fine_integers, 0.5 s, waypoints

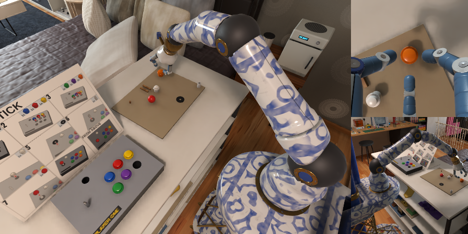R 718 -232 902, 46 -18 -87, -72 -65 -25, 42, tips 0 -29 147, 25 14 146, -25 15 147. Base. Camera 205 365 1505, 36 -50 -79, -80 -60 3
71770,-23152,90214,-27041,13020,-7932,4188,0,-2896,14656,2499,1409,14648,-2524,1460,14668,0,0,0

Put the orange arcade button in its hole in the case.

71923,-23180,89900,-27028,13012,-8011,4221,0,-2958,14634,2486,1411,14653,-2526,1494,14632,7,12,0
